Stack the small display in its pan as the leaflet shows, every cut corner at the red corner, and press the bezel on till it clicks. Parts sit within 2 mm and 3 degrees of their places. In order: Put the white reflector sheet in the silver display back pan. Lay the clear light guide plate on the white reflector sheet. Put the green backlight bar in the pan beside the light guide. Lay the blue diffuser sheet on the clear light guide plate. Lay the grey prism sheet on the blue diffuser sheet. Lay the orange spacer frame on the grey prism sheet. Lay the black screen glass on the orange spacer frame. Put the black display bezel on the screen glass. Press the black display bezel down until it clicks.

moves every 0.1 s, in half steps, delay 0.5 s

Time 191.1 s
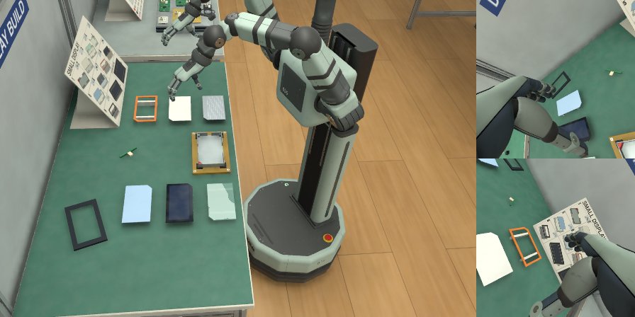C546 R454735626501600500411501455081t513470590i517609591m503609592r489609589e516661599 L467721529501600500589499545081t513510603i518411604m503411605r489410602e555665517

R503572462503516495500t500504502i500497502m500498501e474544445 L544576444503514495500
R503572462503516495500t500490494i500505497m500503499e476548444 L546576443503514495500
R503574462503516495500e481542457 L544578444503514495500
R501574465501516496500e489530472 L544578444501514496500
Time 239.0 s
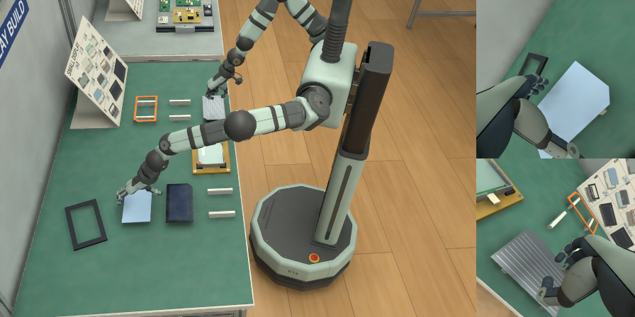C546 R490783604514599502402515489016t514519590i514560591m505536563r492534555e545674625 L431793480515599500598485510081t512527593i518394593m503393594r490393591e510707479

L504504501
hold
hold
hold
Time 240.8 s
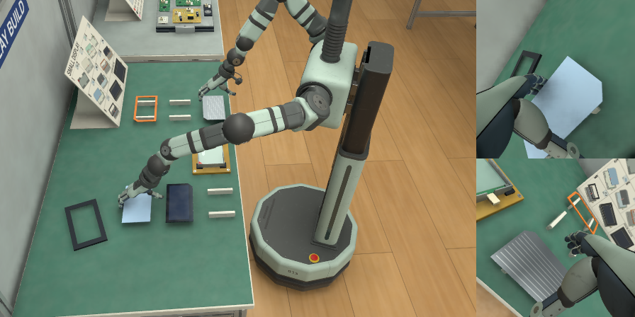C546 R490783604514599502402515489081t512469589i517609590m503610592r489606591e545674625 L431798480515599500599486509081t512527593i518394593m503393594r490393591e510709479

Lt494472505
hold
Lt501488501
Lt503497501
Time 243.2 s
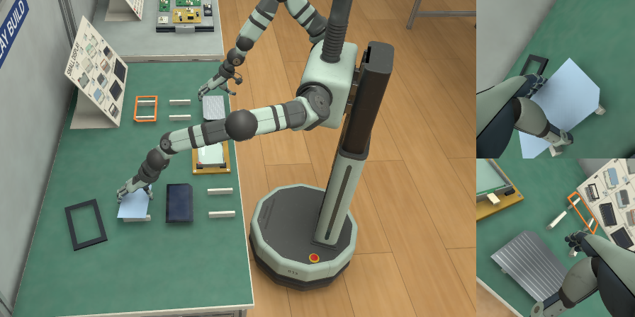C546 R490783604514599502402515489081t513469589i517609590m503611591r489611588e545674625 L431791480515599500599486509081t501492605i518393593m503393594r489392590e511705478

R500534502t500501501m500498501r500499501 L520492522500530502500
R502518500t500499500m500500501r500500501 L523496525500536502500
Rt500502501i500498501m500499501 L525496527500538500500
R504500501t500500501m500499501 L526496529500538500500
Rt500501501i500499501 L526498529500538500500
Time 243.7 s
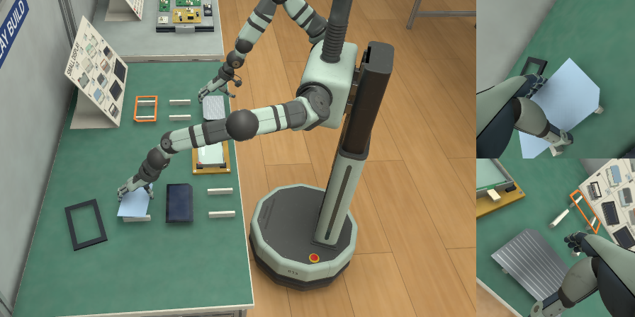C546 R489788604514599502402514490081t513471591i517608591m503608592r489608590e541678624 L433790481515599499599485502081t501492605i518393593m503393594r489392590e513704477

Rt500499499i500501500 L524498529500538502500
Rt500501500 L523498527500536502500
Rt500500499i501500500 L523496527502536500500e503504495
L525496527500538500500
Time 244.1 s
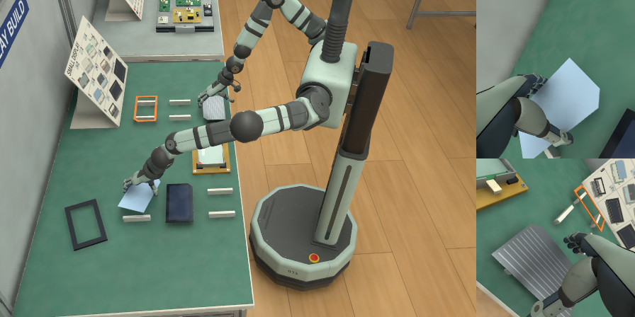C546 R489791604514599502402514490081t513473592i517606592m503608593r489608591e540680624 L437790486514599496596485476081t501492605i518393593m503393594r489392590e516702474

Rt500499500 L525498527500538500500
L524498529500538500500
L524498529500538500500
L525498527500536500500
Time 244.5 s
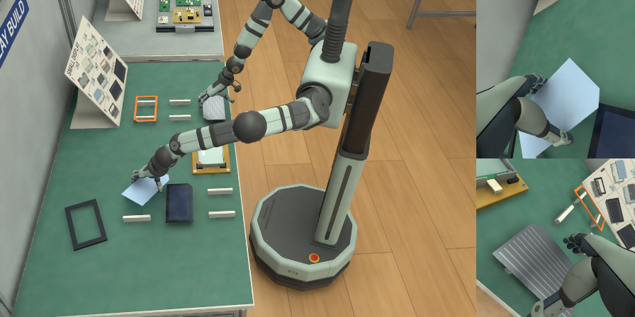C546 R489792604514599502402514490081t513473593i517607592m503606594r489607591e540680624 L442790492512599492586486450081t501492605i518393593m503393594r489392590e517702473

L525496527502536500500
L525496527502538500500
L525498527500538500500
L523498527500538500500
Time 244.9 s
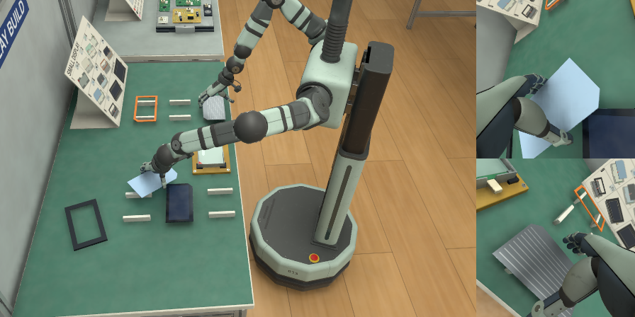C546 R489792604514599502402514490081t513472593i518606593m503606594r489607591e540680624 L446790498510599490568486428081t501492605i518393593m503393594r489392590e517701473

L523498527500536500500
L525498527500536500500
L525498527500538500500
L525498527500538500500
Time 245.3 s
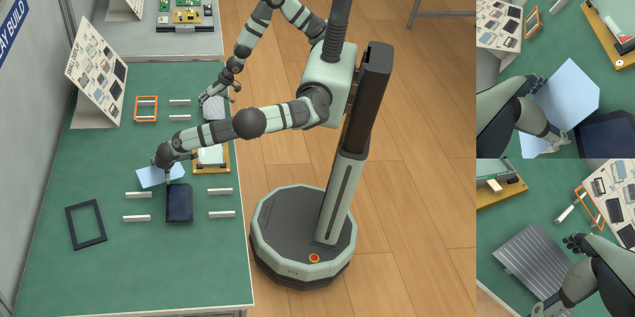C546 R489792604514599502402514490081t513472593i518606593m503606594r489607591e540680624 L451790503507599488545486412081t501492605i518393593m503393594r489392590e516699476

L525498527500538500500
L525498527500538500500
L523498527500536500500
L523498527500536500500
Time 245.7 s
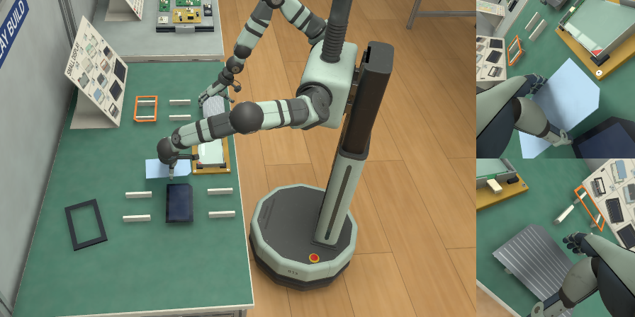C546 R489792604514599502402514490081t513472593i518606593m503606594r489607591e540680624 L456790509504599487518486403081t501492605i518393593m503393594r489392590e514697480

L525498527500538500500
L525498527500538500500
L525496527500536500500
L525498527500536500500
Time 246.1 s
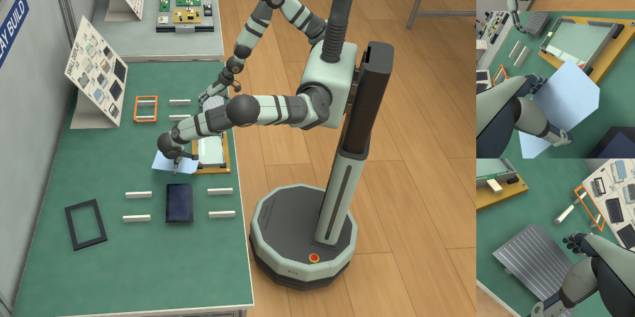C546 R489792604514599502402514490081t513472593i518606593m503606594r489607591e540680624 L461790514500599486490487401081t501492605i518393593m503393594r489392590e511695485

L525498525500538500500e487496532
L523498525500538498500e488496534
L523498527500536498500
L523498527500536500500
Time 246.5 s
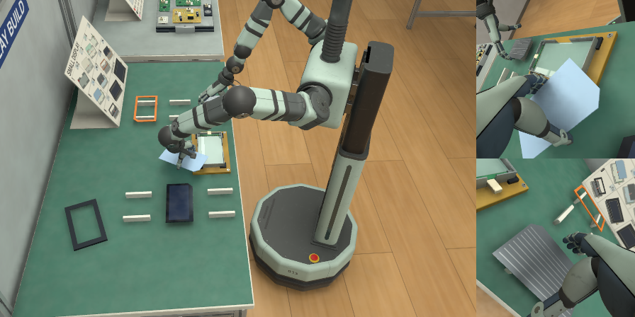C546 R489792604514599502402514490081t513472593i518606593m503606594r489607591e540680624 L465790520496599487463487408081t501492605i518393593m503393594r489392590e509692492

L525498527500538500500
L525498527500538500500
L525498527500538500500
L523498525498536500500
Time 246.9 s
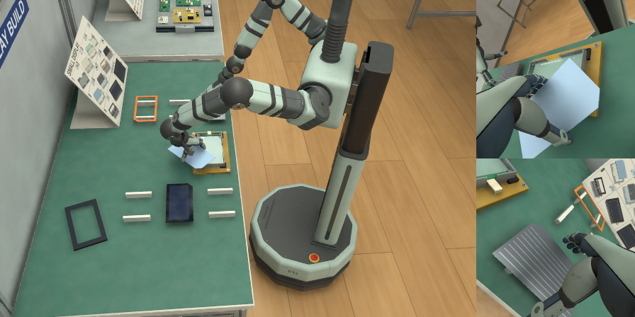C546 R489792604514599502402514490081t513472593i518606593m503606594r489607591e540680624 L470790526494599489438487422081t501492605i518393593m503393594r489392590e507690499

L523498525498536500500
L525498527500538500500
L523500525500534500500
L519504520500530500500
